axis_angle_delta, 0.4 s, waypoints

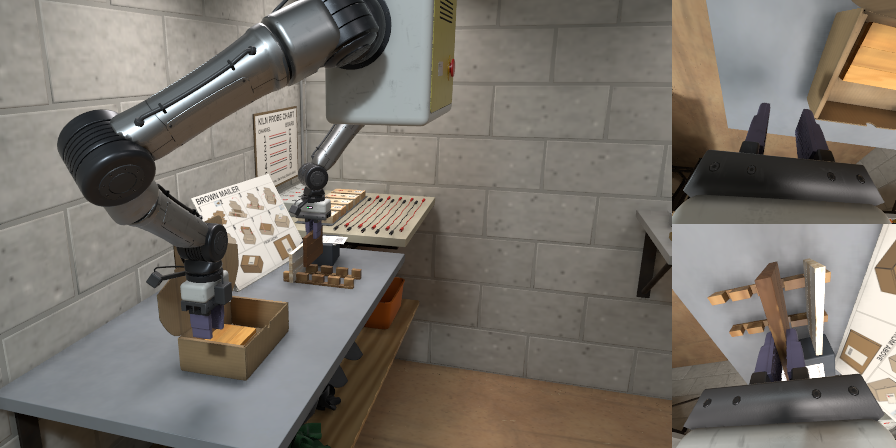R 344 -464 149, 1 -1 -100, 100 1 1, 10. L 316 191 147, 0 0 -100, 1 -100 0, 34. Base. Camera -247 1085 639, 31 -91 -27, -95 -32 -1

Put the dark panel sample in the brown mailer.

right position: 0.1 9.2 3.9; rotation: 0.40 -0.06 0.91 0.5; gripper: 0.0
left position: 0.0 0.1 0.0; rotation: -0.84 -0.22 0.49 0.4
base: 0.0 0.0 0.0
